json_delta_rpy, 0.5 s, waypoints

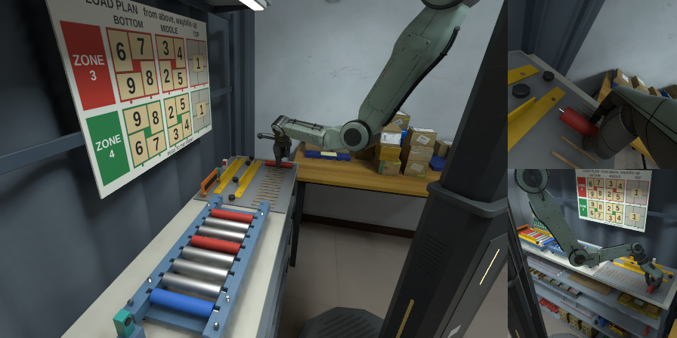R 657 75 894, 2 -2 -100, 78 -63 3, 12, tips 20 34 148, 21 77 150, 8 53 83, -13 49 74. Base. Camera -343 676 1385, 83 -38 -41, -41 -91 2

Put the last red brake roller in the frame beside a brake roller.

{"arm": {"position": {"x": -75.1, "y": 69.5, "z": 53.7}, "rotation": {"roll": 3.7, "pitch": 3.4, "yaw": 0.9}, "grip": 0.00, "thumb": {"thumb_x": 1.2, "thumb_y": 14.7, "thumb_z": -3.9}, "index": {"index_x": 2.0, "index_y": -14.7, "index_z": -4.1}, "middle": {"middle_x": 0.1, "middle_y": 0.1, "middle_z": -6.9}, "ring": {"ring_x": 0.0, "ring_y": 1.9, "ring_z": -6.0}}}
